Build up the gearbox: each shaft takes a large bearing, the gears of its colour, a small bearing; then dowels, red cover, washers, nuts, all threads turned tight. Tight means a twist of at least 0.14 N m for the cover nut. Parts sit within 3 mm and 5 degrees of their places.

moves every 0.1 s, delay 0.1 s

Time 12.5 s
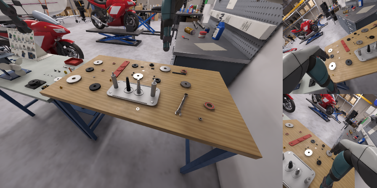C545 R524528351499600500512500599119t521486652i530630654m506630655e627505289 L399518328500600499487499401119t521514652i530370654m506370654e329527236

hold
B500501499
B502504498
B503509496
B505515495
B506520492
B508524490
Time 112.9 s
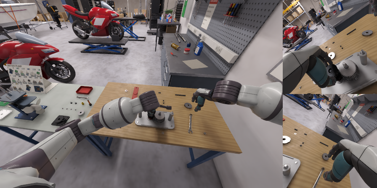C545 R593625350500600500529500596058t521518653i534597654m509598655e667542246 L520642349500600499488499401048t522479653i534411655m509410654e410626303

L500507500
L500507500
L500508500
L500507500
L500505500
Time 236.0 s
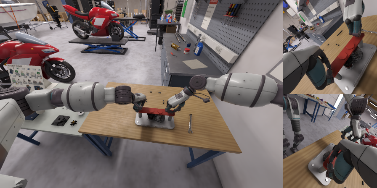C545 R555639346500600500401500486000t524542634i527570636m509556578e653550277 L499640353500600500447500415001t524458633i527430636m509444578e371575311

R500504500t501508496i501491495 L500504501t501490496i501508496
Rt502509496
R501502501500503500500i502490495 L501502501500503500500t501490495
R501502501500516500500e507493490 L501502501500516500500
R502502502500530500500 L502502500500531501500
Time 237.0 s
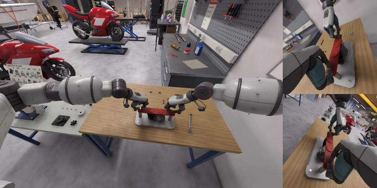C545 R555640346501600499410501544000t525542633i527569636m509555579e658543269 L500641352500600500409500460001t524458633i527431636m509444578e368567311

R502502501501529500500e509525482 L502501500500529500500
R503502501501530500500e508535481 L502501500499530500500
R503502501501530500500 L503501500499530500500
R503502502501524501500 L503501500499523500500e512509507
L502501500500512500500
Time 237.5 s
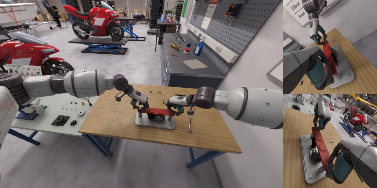C545 R556640346501600499442501581000t525542634i527569636m509555579e661553262 L500641352500600500400500508001t524458633i527431636m509444578e372562316

hold
hold
R502502500500515500500 L501501500499515501500e509520503
R502502500500530500500 L501501500499529501500e518534506
R501502500500540500500 L500501500499540500500
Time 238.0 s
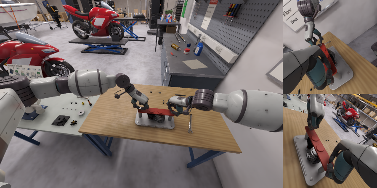C545 R556640346500600500457500590000t525542634i527569636m509555579e661555261 L500641352500600500403500526001t524458633i527431636m509444578e374566317

R501502500501546500500 L500501499500546501500
R501502499501552499500 L500501499500551501500
R501502499501555499500e471526541 L500501499500554501500e547500528
R501502499501549499500 L499501499500548501500
R500501500500530499500 L499501499500530502500
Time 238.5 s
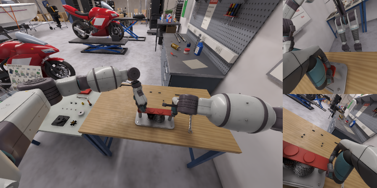C545 R556640346499600500538501593000t525542634i527569636m509555579e653567272 L500641351501600500453501588000t524458633i527430637m509444578e391574326

hold
L500501500
hold
Rt501509497i502492495 L500501500500500500500t502492497
Rt500504499i500496498 Lt501496498i501504498
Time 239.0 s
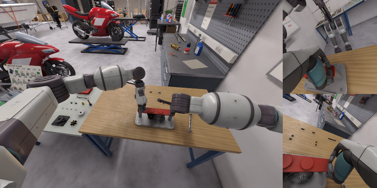C545 R556640346500600500553500585000t524542634i527569636m509555579e648571279 L499641351500600500469500595000t524458633i527430636m509444578e398574330

Rt500499500i499500500 Lt500501500i500499500
Ri500501500
Rt500499500 Lt500501500
Rt500498500i500502500 Lt500502500i500498500
Rt500497500i499503500 Lt500503500i500497500
Rt500495500i499506500m500500502 Lt500504500i499495500m500501502
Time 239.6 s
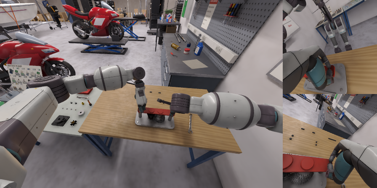C545 R556640346500600500553500585002t524540634i527570636m509555579e648571279 L499641351500600500469500595002t524459633i527429636m509444578e398574330

Rt500498500i499506500m500499507 Lt500502500i499495499m500501507
Rt500501500i500504499m500498509 Lt501500500m500500507
Rm500499509 Lt500498500m500500507
R500501500500485500500t500502500m500500506e511490488 L500500500500485500500m500500507
R501501500500463500500m500501504 L500500501500463500500m500501506e468500484
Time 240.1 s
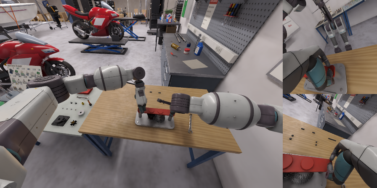C545 R556640346500600500553500585006t524538634i527577635m509553588e648571279 L499641351500600500469500595007t524461633i526423635m509445586e398574330

R501500500500449500500 L500500502500449500500m500500503
R500499499500446501500e528476458 L500500501500446499500m500500502
R500499500500450501500t500501499 L500499501500450498500m500500501
R501499502500456502500 L499499502500456498500
R500501502500460502500e509481487 L499501502500460498500e470494479
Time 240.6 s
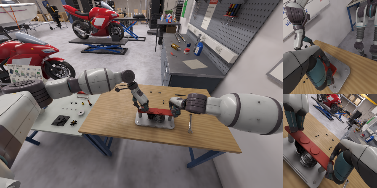C545 R556641346502600499481501598006t524539633i527577635m509554592e659561264 L500641352498600500412498548006t524460633i526423635m509445592e380573320

R500501501500463502500 L499501501501463498500
R500499501500466502500e502478501 L499500500501467498500
R500499500499470502500 L499500499501470498500
R500499501499471501500e496481511 L500500500501471499500e488507487
R500500501499471501500 L499501500500470499500
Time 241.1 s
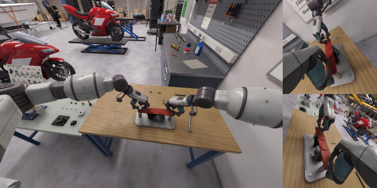C545 R556640346501600500427500569005t524540633i527577635m509554592e661551262 L499641352499600500401499489006t524460633i526423635m509445592e369571312

R499500502499470501500 L499502500500470500500
R499500501499470500500e494517510 L499501500501470500500
R499500500499469500500e493529509 L500500500501470500500
R499501499499465501500e490533513 L500500499501465499500
R499499500499459501500 L500500500501459500500
